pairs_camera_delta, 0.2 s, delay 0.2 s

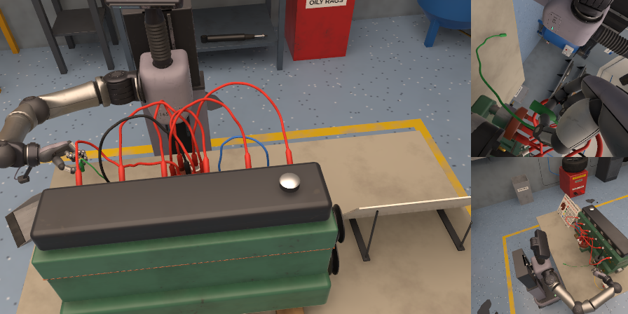R -415 25 1163, 85 52 2, 41 -69 59, 2, tips 14 28 90, 16 46 91, 6 38 53, -8 37 46. Base. Camera 1102, -4 -69 -72

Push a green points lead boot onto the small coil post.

position x=+50 y=+31 z=-45 rotation rx=-0.3 ry=+0.2 rz=+0.3 grip=-2 thumb thumb_x=+2 thumb_y=+14 thumb_z=-7 index index_x=+3 index_y=-13 index_z=-8 middle middle_x=+0 middle_y=+0 middle_z=+0 ring ring_x=+0 ring_y=+0 ring_z=+0 | base forward=+0 left=+0 turn_left=+0.0
